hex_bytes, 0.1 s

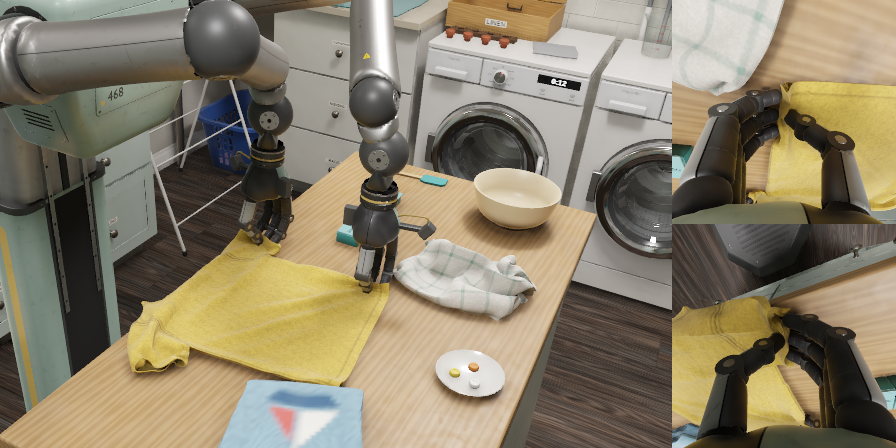R -94 689 1137, -5 100 -6, 67 8 74, 1, tips 0 -8 142, 23 8 145, 0 11 146, -23 7 145. L 97 691 1010, -2 100 -6, -34 -6 -94, 3, tips 0 9 142, 23 -11 145, 0 -12 145, -23 -11 145. Base. Camera 708, 3 50 87, 100 -6 0

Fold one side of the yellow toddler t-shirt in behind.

7F57FD7C0800800800FFD80080080080080080080080080080080080080880A7C1800800800FEF800800800800800800800800800800800800800800800
